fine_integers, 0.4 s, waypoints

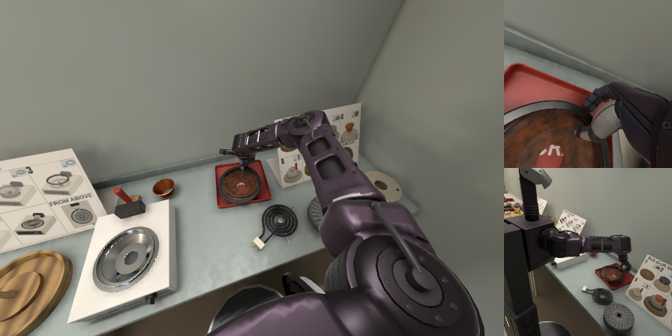R 588 -254 51, -16 13 -98, 75 -63 -20, 35, tips 13 15 104, 20 63 105, 5 63 105, -8 34 56, -18 33 50. Base. Head -29 49. Camera 120 -40 636, 58 -31 -75, -48 -88 0
58800,-25418,5102,-26819,-12455,1312,3512,1256,1534,10428,1975,6307,10531,532,6305,10545,-849,3376,5566,-1799,3272,5035,0,0,0,-4998,8510

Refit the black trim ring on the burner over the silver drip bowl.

59152,-25610,4502,-28065,-13059,271,3480,1253,1471,10453,1968,6362,10555,529,6350,10532,-832,3408,5531,-1745,3251,4964,-1,2,2,-4987,8511
